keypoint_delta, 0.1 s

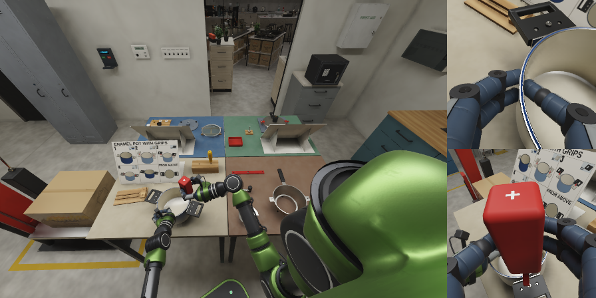R -169 649 400, -78 41 46, 52 2 86, 36, tips 0 -28 145, 12 25 146, -12 25 145. L -343 866 369, -57 58 58, 71 0 70, 0, tips 0 8 145, 12 -6 146, -12 -7 146. Base. Camera 1848, 0 71 71, 100 0 0

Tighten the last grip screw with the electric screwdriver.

R500500499508501513492500488t500524492i500480494m500481493 L500499499501501500501501500t500480489i500513494m500514494 B500500500
